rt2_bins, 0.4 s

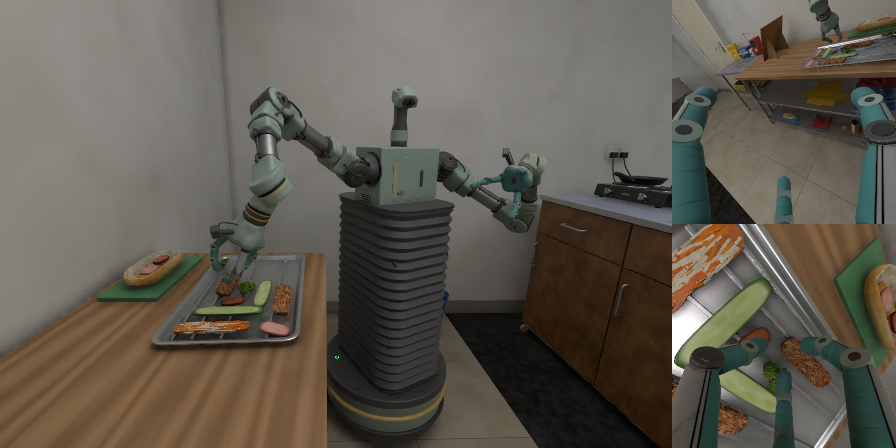R 267 -691 88, -29 -39 -87, -96 12 26, 40, tips 0 -28 147, 24 14 147, -25 14 147. L 421 71 255, 24 -93 -27, -95 -28 12, 142, tips 0 82 147, 71 -41 147, -71 -41 147. Base. Camera 1025 -805 389, -85 46 -24, 47 88 1

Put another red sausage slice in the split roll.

0 138 133 119 128 128 127 182 128 128 128 128 128 128 128 128 128 128 128 128 128 128 128 0 128 128 128 128 128 128 128 128 128 128 128 128
